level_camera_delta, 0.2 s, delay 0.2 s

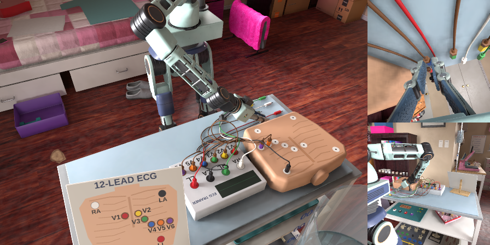R 329 828 890, 74 62 27, -35 0 94, 13. Base. Camera 860, 0 69 72, 100 0 0

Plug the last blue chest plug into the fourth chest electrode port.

R499488497497499502487 B500500500
